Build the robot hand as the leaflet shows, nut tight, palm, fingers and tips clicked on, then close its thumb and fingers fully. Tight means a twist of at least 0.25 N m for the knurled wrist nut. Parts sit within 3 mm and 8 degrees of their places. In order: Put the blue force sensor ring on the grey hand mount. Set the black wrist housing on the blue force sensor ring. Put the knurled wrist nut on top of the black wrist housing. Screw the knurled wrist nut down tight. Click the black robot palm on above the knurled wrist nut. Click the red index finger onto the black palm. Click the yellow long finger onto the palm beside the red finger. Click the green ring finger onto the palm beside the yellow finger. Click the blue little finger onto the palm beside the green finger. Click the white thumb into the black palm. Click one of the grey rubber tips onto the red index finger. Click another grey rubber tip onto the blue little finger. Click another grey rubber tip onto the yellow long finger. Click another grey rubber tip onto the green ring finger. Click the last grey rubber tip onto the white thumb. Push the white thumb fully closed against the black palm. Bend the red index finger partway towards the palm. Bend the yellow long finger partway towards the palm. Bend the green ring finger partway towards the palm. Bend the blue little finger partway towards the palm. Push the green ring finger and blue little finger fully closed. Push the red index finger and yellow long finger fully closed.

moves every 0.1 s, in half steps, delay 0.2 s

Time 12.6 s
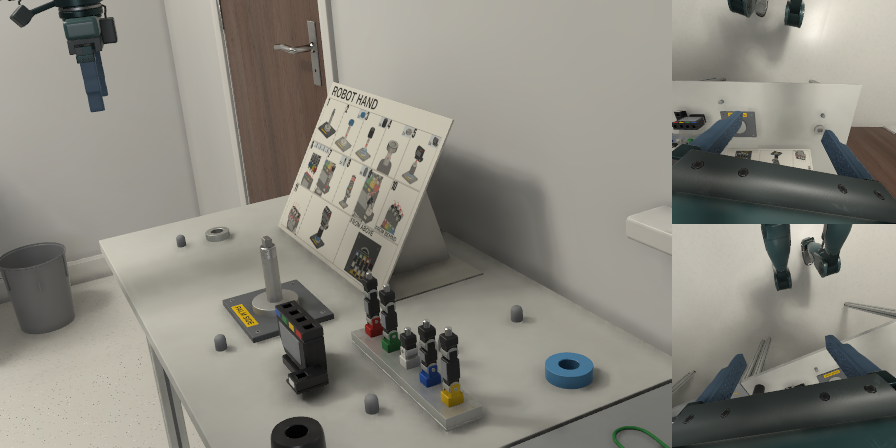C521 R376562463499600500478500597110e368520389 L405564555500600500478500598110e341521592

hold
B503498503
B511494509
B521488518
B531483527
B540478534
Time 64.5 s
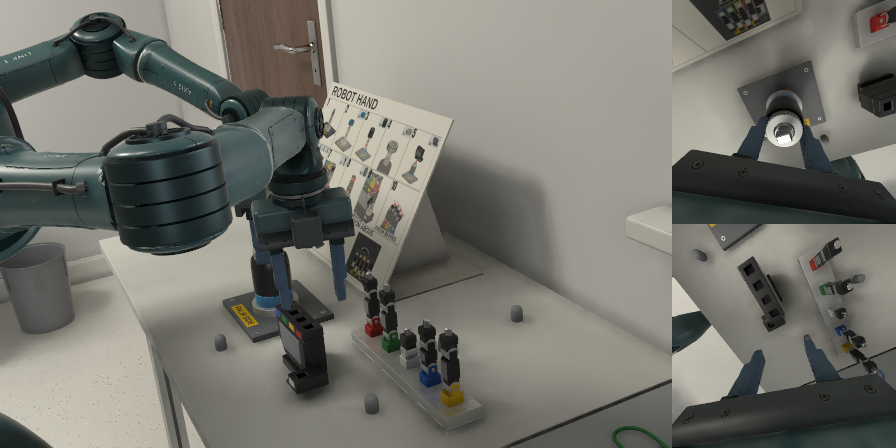C521 R485612465500600500599500517056e467550393 L465622528500600500485500401044e407544569

L501500496500612500500
L499500496500612500500
L499500496500612500500
L499500496500612500500e498504502
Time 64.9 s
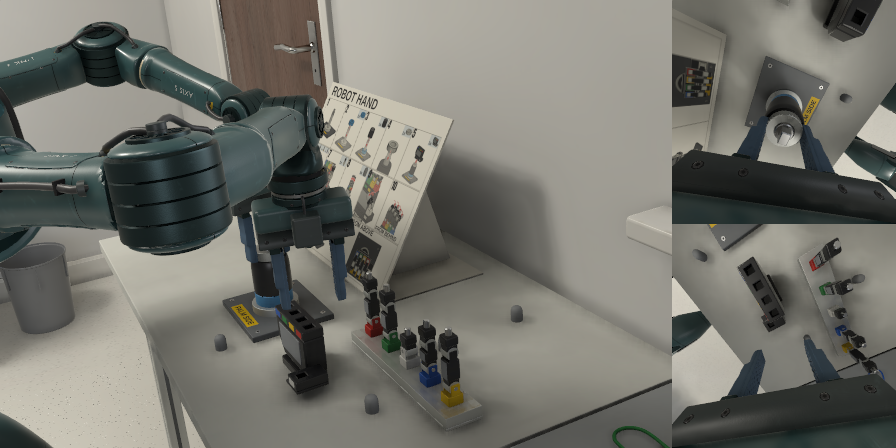C521 R485612465500600500599500517056e467550393 L466622528500600500411500454044e407547571

L499502496500614500500
L499502494500614500500
L499502496500614500500
L500502498500616500500
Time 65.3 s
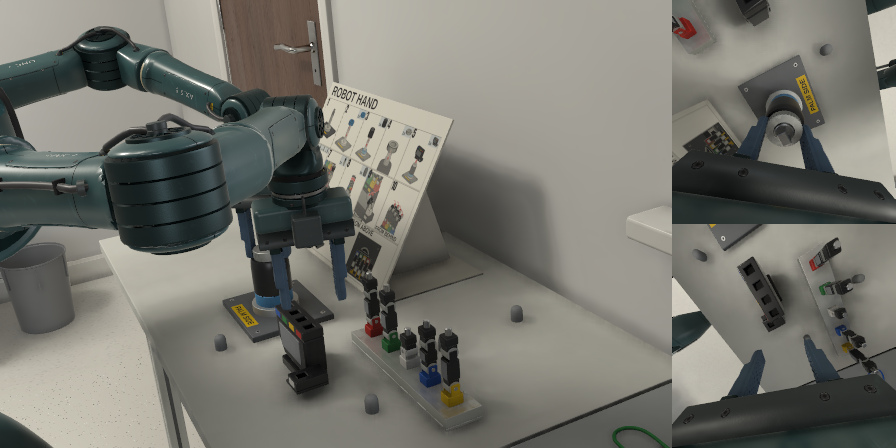C521 R486612465500600500599500517056e467550393 L466622528500600500406500534044e407549571

L502502500500608500500
L504502501500570498500
L502502500500530500500
hold
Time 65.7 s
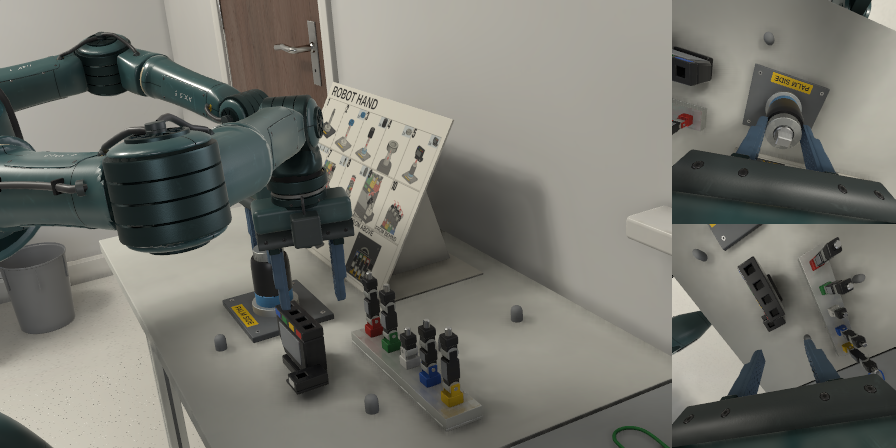C521 R485612465500600500599500517056e467550393 L465622528500600500458500591045e406552572

hold
L500502498500536500500
L500502498500564500500
L500502498500550500500
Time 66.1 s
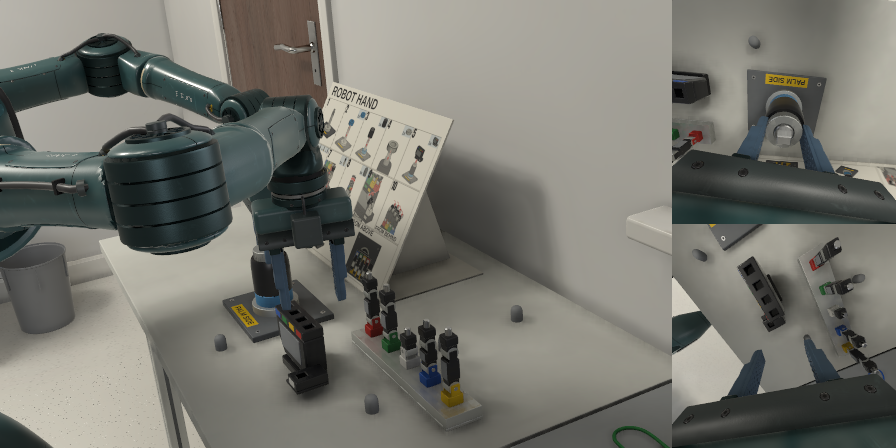C521 R485612465500600500599500517056e467550393 L466622528500600500470500595044e406552572

hold
L500502498500506500500
hold
L500502498500502500517
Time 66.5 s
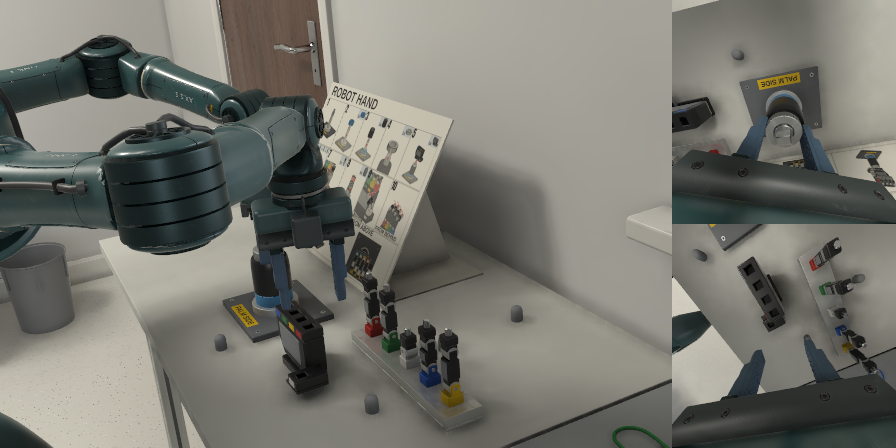C521 R485612465500600500599500517056e467550393 L466622528500600500499500600045e406553572

hold
L500502498500502500500
hold
hold
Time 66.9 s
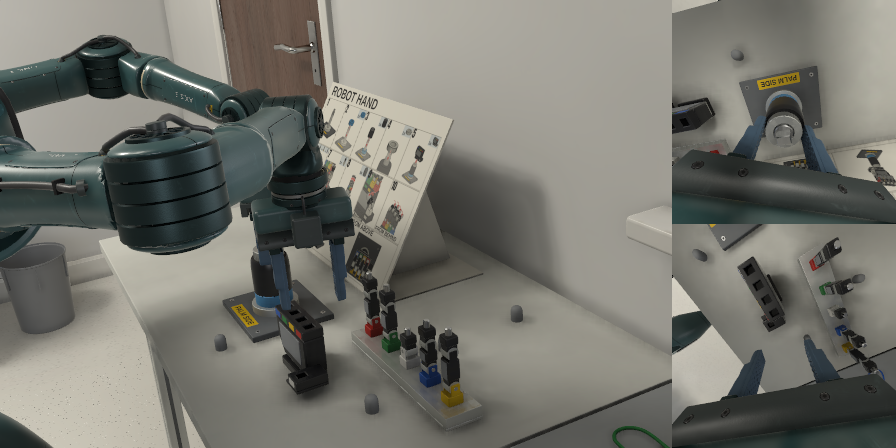C521 R485612465500600500599500517056e467550393 L466622528500600500500500600055e406553572

hold
R492510520500492500500 L500472500
R480520543500482500500 L497446505500498500478
R472526561500474500500 L485436526500486500500
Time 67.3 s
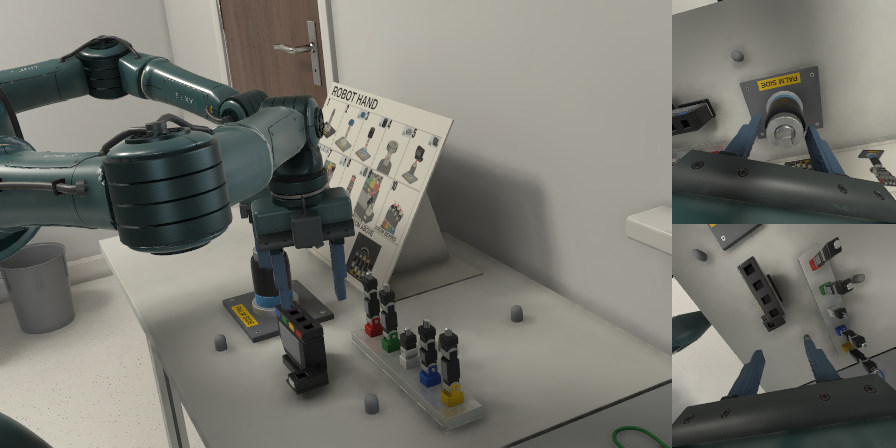C521 R485612466500600500598500517056e467550393 L465622527500600500500500600062e406553572

R470530570500470500500e534486566 L471444547500472500500e466458542
R474528563500472500500 L457456566500460500500
R481520545500480500500 L449468578500454500500
R489510525500490500500 L446480583500452500500
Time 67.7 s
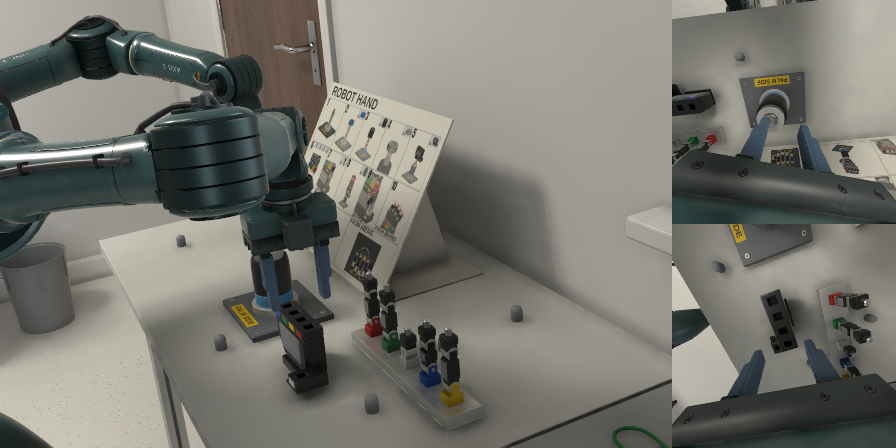C521 R480618479500600500593500536056e474548404 L461609534500600500486500599040e402545577

L446490583500450500500
L446500583498450502500
L448508585498452502500e430496547
L448518583500452502500
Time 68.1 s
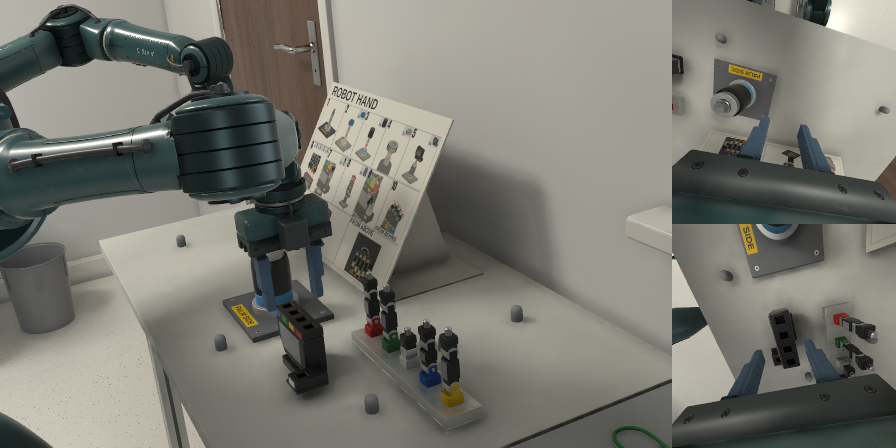C521 R478620484500600500591500542056e477548411 L450606552501600500451500587040e388541591

L449522576500454500500
L458518564500462500500
L469514547500472502500
L485508524500486502500
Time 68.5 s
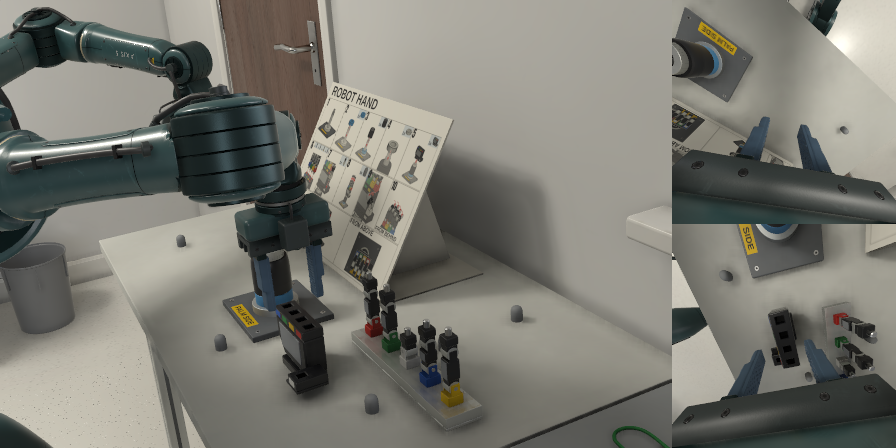C521 R478620483500600500591500542056e477548411 L438609570501600500424501565040e372542601

L495504507
hold
hold
R500526500500498500489
R500550500
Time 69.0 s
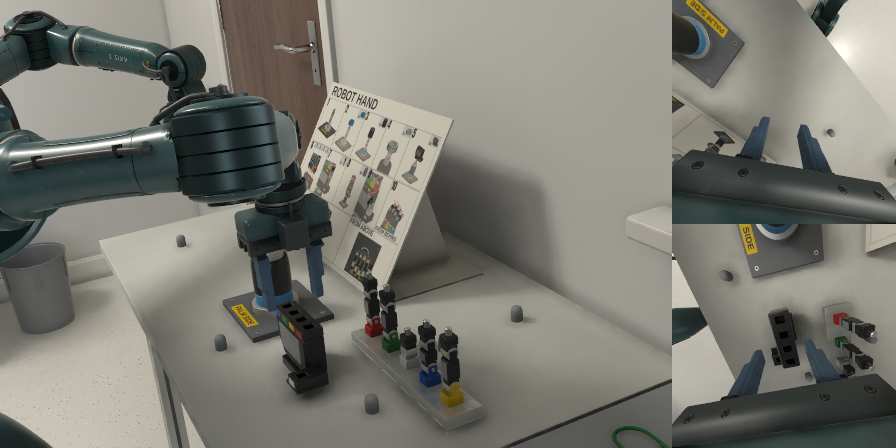C521 R478620483500600500591500542056e477548411 L436611574500600500418500558040e367543604

R502558500
R502552500
R500532500
hold
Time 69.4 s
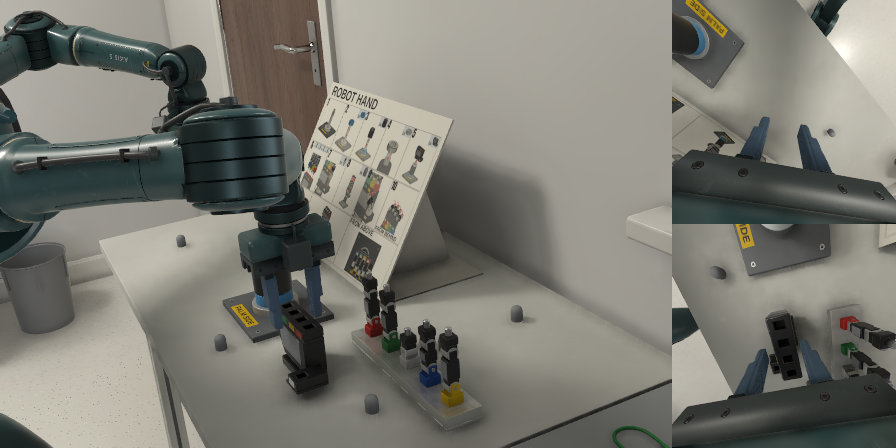C521 R478627484500600500590500543045e478551412 L436611574500600500418500558040e367543604

hold
R500500500502500500474
Re500490498
hold
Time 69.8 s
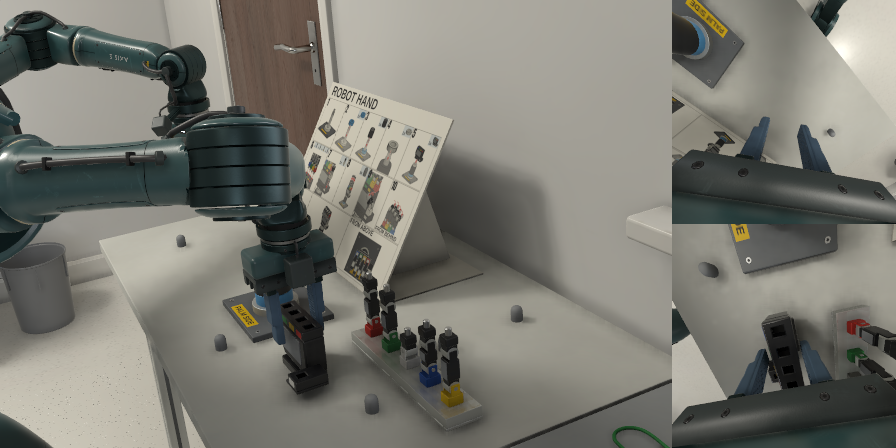C521 R478632483500600500590500543045e478553413 L436611574500600500418500558040e367543604

hold
R500500498
hold
hold
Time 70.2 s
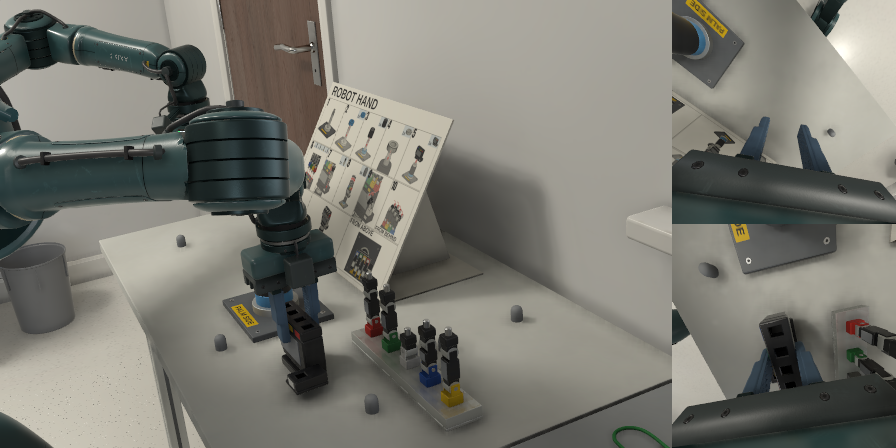C521 R478632484500600501590500543031e478552413 L436611574500600500418500558040e367543604

R500500500
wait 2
R500498500
R500490500
R502464500
R502442502
R500454502
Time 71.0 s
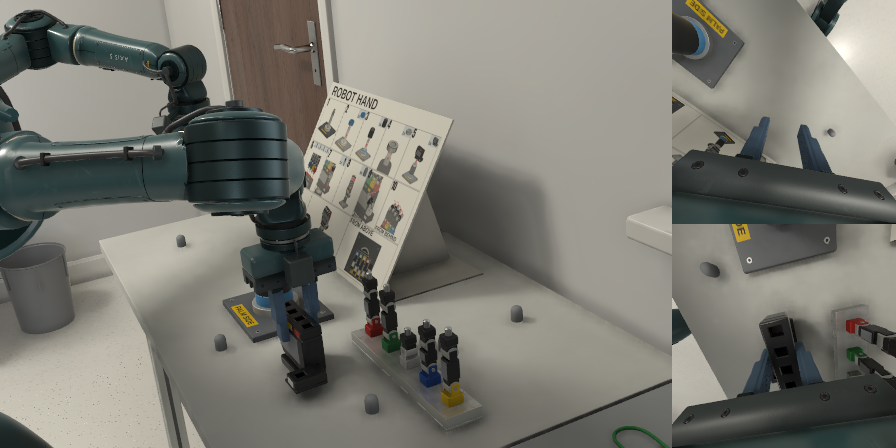C521 R478632483500600500590500543031e478552412 L436611574500600500418500558040e367543604

hold
R500498500
hold
R498494502
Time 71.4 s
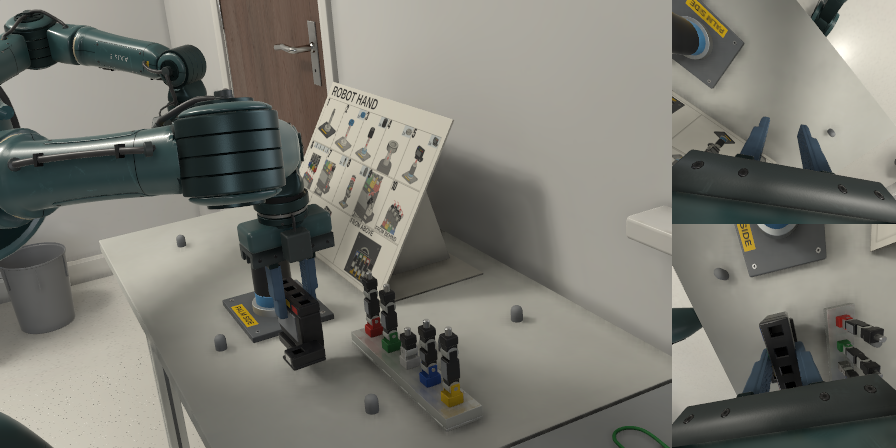C521 R478624483500600500590500543031e477549411 L436611574500600500418500558040e367543604

R496478519
R490458539
R486438558498502500500
R482428569
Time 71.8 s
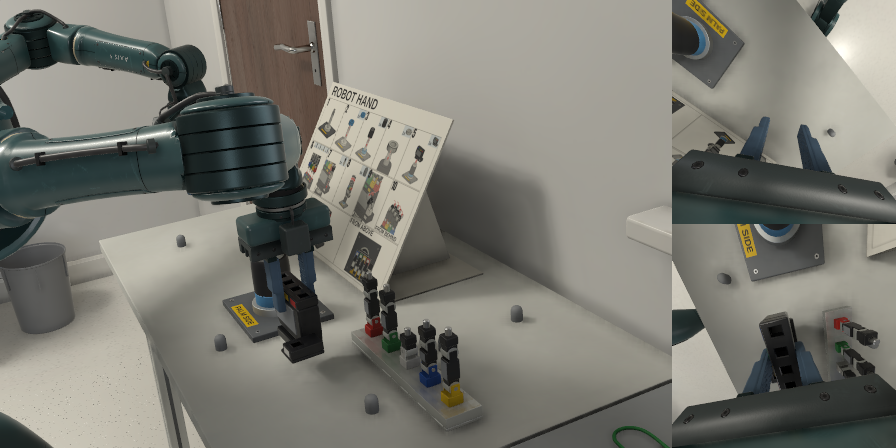C521 R478621486500600501590500543031e477548412 L436611574500600500418500558040e367543604

R481424574
R481426576e501456571
R480430580502502500500
R481438582
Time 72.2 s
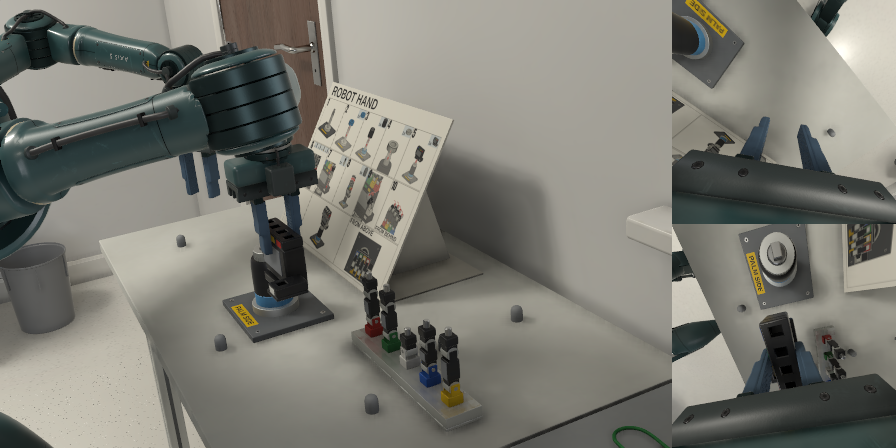C521 R474605501500600499591501543031e480542425 L436611574500600500418500558040e367543604

R482462571
R485486556
R490498531
hold
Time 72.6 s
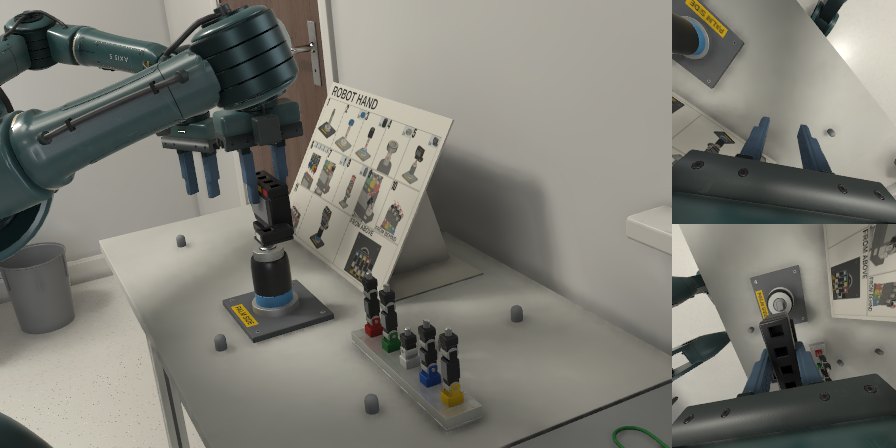C521 R469595517500600500591500542031e479534442 L436611574500600500418500558040e367543604

hold
hold
hold
R492506522
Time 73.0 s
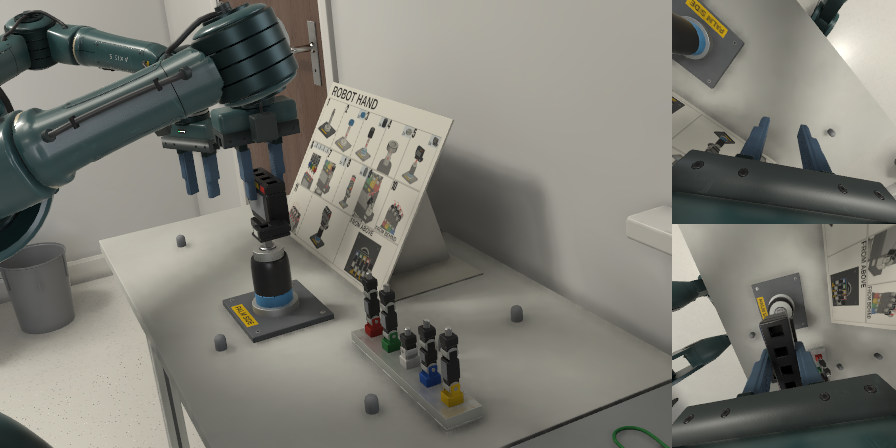C521 R469595520500600500591500542031e478534446 L436611574500600500418500558040e367543604

R484514540
R484520538
R489524525
R494526511500498500500
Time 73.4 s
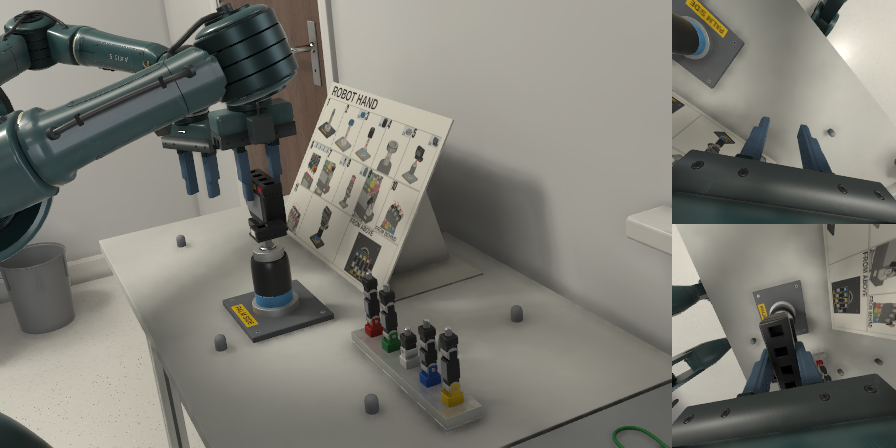C521 R467597525500600500591500542031e478535450 L436611574500600500418500558040e367543604

R499526504
R500516500
hold
hold
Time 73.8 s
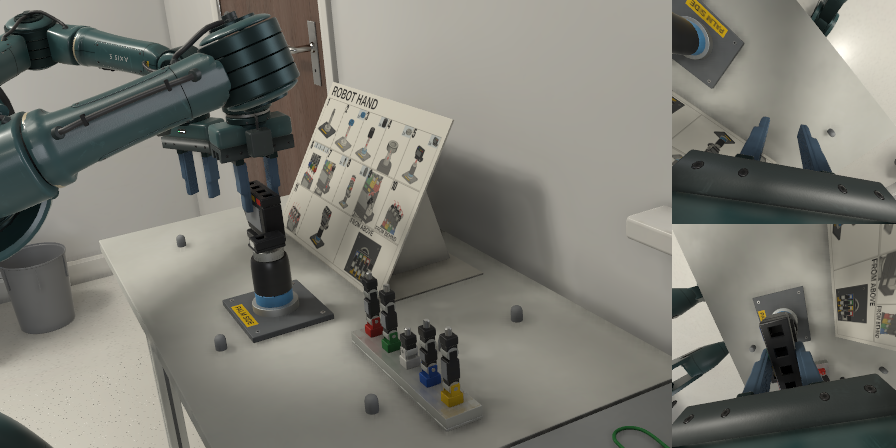C521 R465603528500600500591500542031e478538454 L436611574500600500418500558040e367543604

hold
R500508500
R500518500e500502502
R500524500e500504502
R500530500
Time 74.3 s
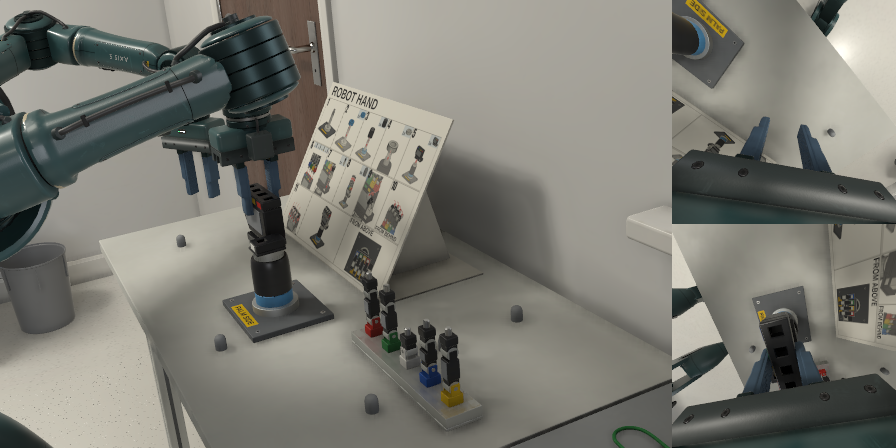C521 R466603527500600500591500542031e478538454 L436611574500600500418500558040e367543604

R500530500
hold
hold
R500510500
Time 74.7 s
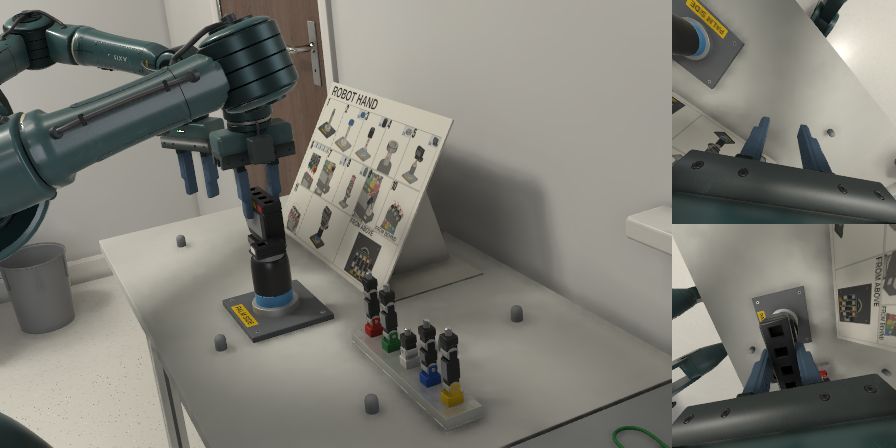C521 R466604527499600500591501542031e478538455 L435611574500600500418500558040e367543604

R500496500
R500492500
hold
hold
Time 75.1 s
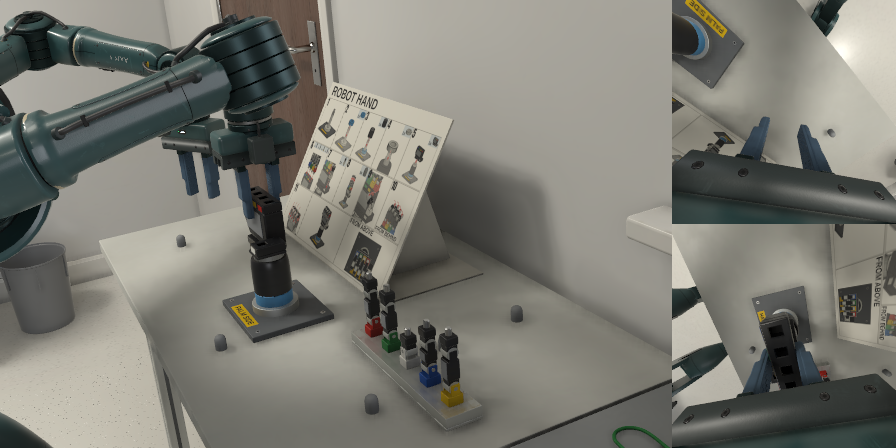C521 R466604527499600500591501542031e478538454 L436611574500600500418500558040e367543604

hold
R500498500500500498519
R500502500
hold
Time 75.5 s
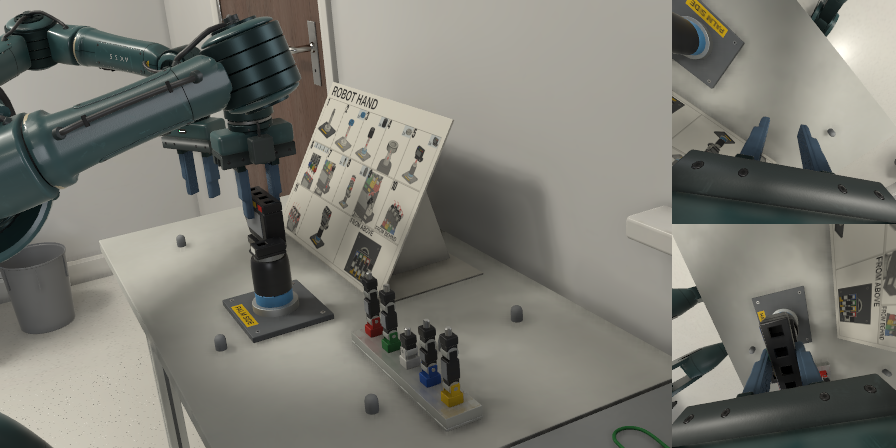C521 R466604527499600500591501542031e478538454 L436611574500600500418500558040e367543604

hold
hold
hold
hold
hold
